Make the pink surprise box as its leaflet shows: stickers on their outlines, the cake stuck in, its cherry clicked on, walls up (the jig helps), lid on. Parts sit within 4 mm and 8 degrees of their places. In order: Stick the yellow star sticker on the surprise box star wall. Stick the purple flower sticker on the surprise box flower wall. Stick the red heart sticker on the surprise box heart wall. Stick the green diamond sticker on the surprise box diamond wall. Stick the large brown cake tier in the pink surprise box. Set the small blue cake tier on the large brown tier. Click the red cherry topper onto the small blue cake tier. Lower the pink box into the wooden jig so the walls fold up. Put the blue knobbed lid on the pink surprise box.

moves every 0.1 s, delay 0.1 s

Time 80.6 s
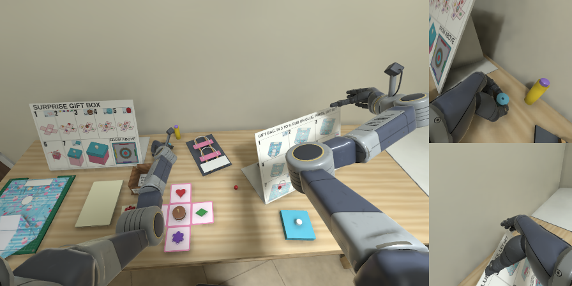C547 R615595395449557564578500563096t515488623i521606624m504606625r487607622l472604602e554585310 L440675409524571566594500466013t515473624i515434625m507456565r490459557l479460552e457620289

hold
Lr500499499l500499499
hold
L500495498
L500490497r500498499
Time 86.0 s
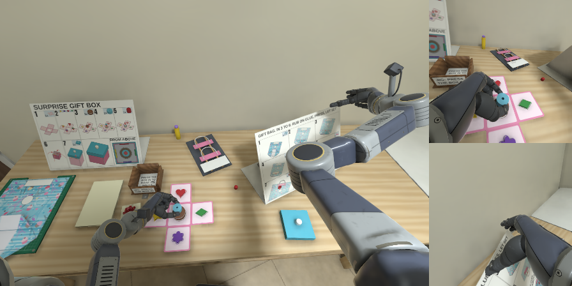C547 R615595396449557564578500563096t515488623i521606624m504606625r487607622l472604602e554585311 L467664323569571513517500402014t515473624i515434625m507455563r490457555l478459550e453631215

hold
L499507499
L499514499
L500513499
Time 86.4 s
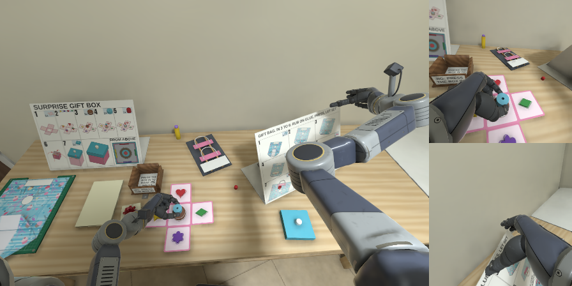C547 R615595396449557564578500563096t515488623i521606624m504606625r487607622l472604602e554585311 L467666322569571512517500402014t515473624i515434625m507455563r490457555l478459550e453631215

L500507499
hold
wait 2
Lt500493498i501507498
Lt499500500i500501500
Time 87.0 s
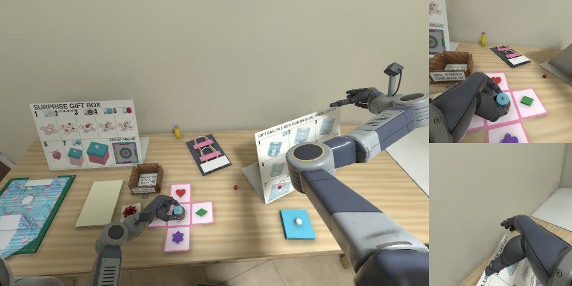C547 R615595396449557564578500563096t515488623i521606624m504606625r487607622l472604602e554585311 L467669322569571513517500402014t515473624i515434625m507455563r490457555l478459550e453631215

L500500499t500502500i500498500
Lt500503500i500497500
Lt501503500i500496500
Lt500503500
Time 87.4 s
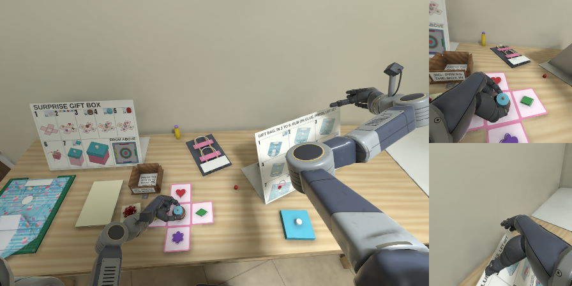C547 R615595396449557564578500563096t515488623i521606624m504606625r487607622l472604602e554585311 L467669322569571513517500402018t514476624i515431625m507455563r490457555l478459550e453631215

Lt500503500i500497500m500501504r500502504l501502502
Li500498500m500502507l500502505
Lt500502500i500498500m500501509r500502507l500501504
Ll500501506
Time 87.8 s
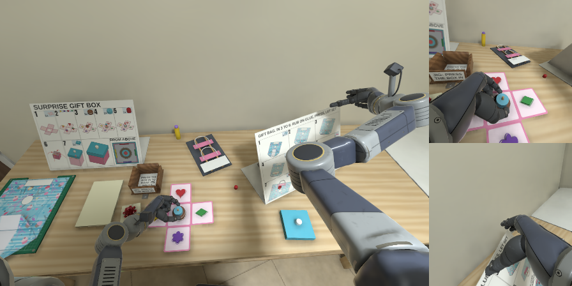C547 R615595396449557564578500563096t515488623i521606624m504606625r487607622l472604602e554585311 L467669322569571513517500402022t515479624i515428625m507457568r490459559l478461554e453631215

Lm499499504
Lm499500503r500500502l501500504
Lr500500502l501500502
Lm500500501
Lr500500502
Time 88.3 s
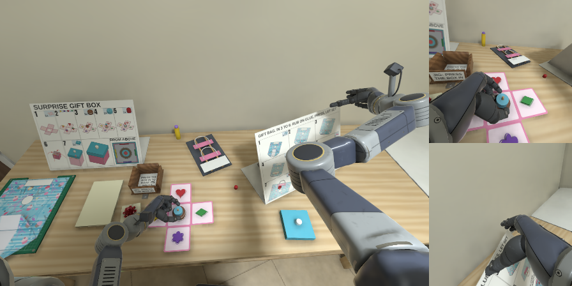C547 R615595396449557564578500563096t515488623i521606624m504606625r487607622l472604602e554585311 L467669322569571513517500402023t515480624i515426625m506457574r490459564l479461559e453631215

L500496500
L499488500r500501501
L507482503
L520480510
L532482516499500501500i500501500
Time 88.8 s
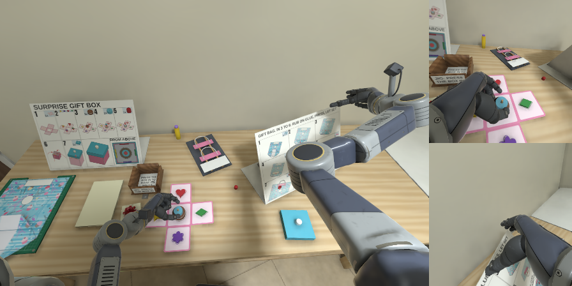C547 R615595396449557564578500563096t515488623i521606624m504606625r487607622l472604602e554585311 L468665323569571513518500402023t515480624i515426625m506457574r490460566l479461559e453631215

L538489520t501495500i501505500m500500499r500500499l500500499
L541496522t500498500i500503500m500500501r499500500l500499500
L542501522t500497500i500503500m500499500
L543504522501500501500t501491499i501509499m500500498r500499498l500500499
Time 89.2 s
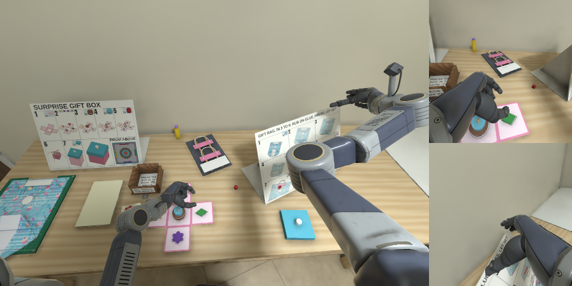C547 R615595396449557564578500563096t515488623i521606624m504606625r487607622l472604602e554585311 L483660332569572512517499402019t515477624i515429625m506457573r490460565l479461559e450633222

L542506522t500499500i500502500m500499500r500500501l500501500
L541508522500500501500t501494499i501507499m500500499r500500499l500500499
L541509521t499504501i499496501m500500502r500500501l500500501
L538510519r500500501
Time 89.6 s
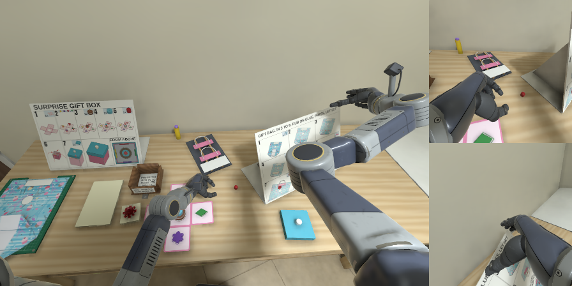C547 R615595395449557564578500563096t515488623i521606624m504606625r487607622l472604602e554585311 L502663342568573511517500401013t515473624i516434625m506456573r490460565l479461559e449636235

L532510516
L521507510t500501500
L508502504
hold
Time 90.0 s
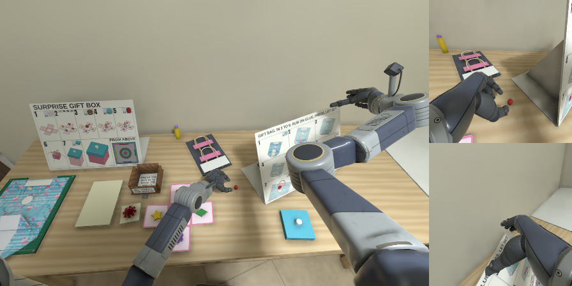C547 R615595395449557564578500563096t515488623i521606624m504606625r487607622l472604602e554585311 L515667350568573511517500401017t515476624i515431626m506457574r490460566l478461560e450636247

hold
hold
L499500499
hold
L499501499
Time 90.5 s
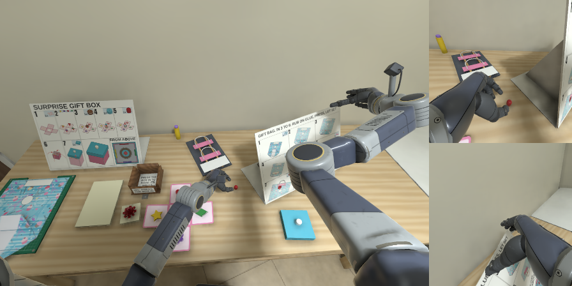C547 R615595395449557564578500563096t515488623i521606624m504606625r487607622l472604602e554585311 L516667350568573512517500402017t515475624i515431626m506457574r490460566l478461560e451636247

hold
hold
hold
L507504501500500501500
L514509502
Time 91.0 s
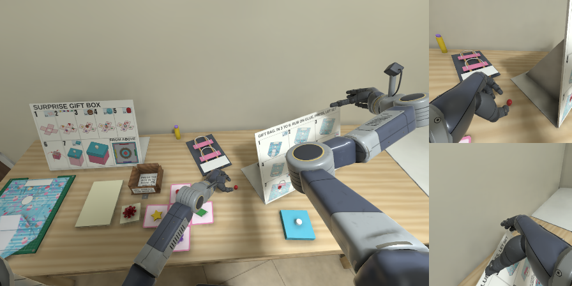C547 R615595395449557564578500563096t515488623i521606624m504606625r487607622l472604602e554585311 L516668350568573512517500402017t515475624i515431626m506457574r490460566l478461560e451636247

L515511502
L511511502
L505510501
L501509499
